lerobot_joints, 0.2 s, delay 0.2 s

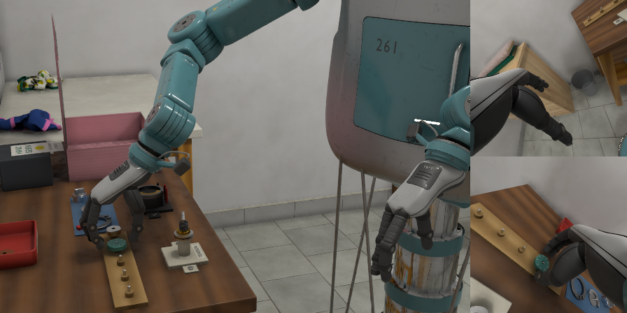R joints 49 51 -77 96 19 -63 87, 496 -312 835, 0 0 -100, 92 -40 0, 42, tips 15 18 124, 23 76 125, 7 75 125. L joints -4 25 -47 141 -19 -92 49, 280 119 899, 0 0 -100, -100 0 0, 96, tips 15 12 123, 21 -106 124, 4 -106 125. Torso joints 382. Camera 952 517 1306, -62 -71 -33, -75 66 0
{"right_j1.pos": 48.8, "right_j2.pos": 50.8, "right_j3.pos": -76.8, "right_j4.pos": 96.0, "right_j5.pos": 19.2, "right_j6.pos": -63.2, "right_j7.pos": 86.8, "right_grip.pos": 44, "right_thumb_x.pos": 14.7, "right_thumb_y.pos": 18.2, "right_thumb_z.pos": 124.1, "right_index_x.pos": 23.4, "right_index_y.pos": 75.7, "right_index_z.pos": 125.4, "right_middle_x.pos": 6.6, "right_middle_y.pos": 75.3, "right_middle_z.pos": 125.4, "left_j1.pos": -4.1, "left_j2.pos": 25.4, "left_j3.pos": -47.2, "left_j4.pos": 140.6, "left_j5.pos": -18.5, "left_j6.pos": -92.5, "left_j7.pos": 48.8, "left_grip.pos": 100, "left_thumb_x.pos": 15.2, "left_thumb_y.pos": 12.0, "left_thumb_z.pos": 123.1, "left_index_x.pos": 21.2, "left_index_y.pos": -105.6, "left_index_z.pos": 124.3, "left_middle_x.pos": 4.1, "left_middle_y.pos": -106.2, "left_middle_z.pos": 125.3, "t1.pos": 381.7}

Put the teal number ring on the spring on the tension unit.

{"right_j1.pos": 48.1, "right_j2.pos": 50.1, "right_j3.pos": -76.9, "right_j4.pos": 94.7, "right_j5.pos": 18.4, "right_j6.pos": -62.3, "right_j7.pos": 87.1, "right_grip.pos": 34, "right_thumb_x.pos": 14.7, "right_thumb_y.pos": 23.2, "right_thumb_z.pos": 124.1, "right_index_x.pos": 23.5, "right_index_y.pos": 70.7, "right_index_z.pos": 125.3, "right_middle_x.pos": 6.6, "right_middle_y.pos": 70.1, "right_middle_z.pos": 125.4, "left_j1.pos": -4.1, "left_j2.pos": 25.4, "left_j3.pos": -47.2, "left_j4.pos": 140.6, "left_j5.pos": -18.5, "left_j6.pos": -92.5, "left_j7.pos": 48.8, "left_grip.pos": 100, "left_thumb_x.pos": 15.2, "left_thumb_y.pos": 12.0, "left_thumb_z.pos": 123.1, "left_index_x.pos": 21.2, "left_index_y.pos": -105.6, "left_index_z.pos": 124.3, "left_middle_x.pos": 4.1, "left_middle_y.pos": -106.2, "left_middle_z.pos": 125.3, "t1.pos": 381.7}
